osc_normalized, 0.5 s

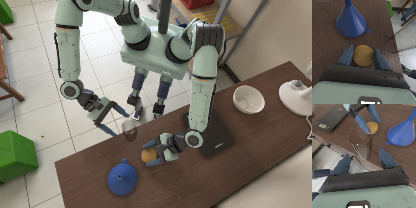R 433 -5 77, 12 80 -59, 99 -14 0, 84. L 504 146 44, 37 -59 -72, -85 -53 0, 60. Camera 640 158 750, -46 -7 -89, -32 94 9

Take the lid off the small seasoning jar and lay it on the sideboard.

[-0.005, -0.004, 0.003, 0.000, 0.000, 0.000, -0.79, -0.001, -0.001, -0.016, 0.000, 0.000, 0.000, -0.78]
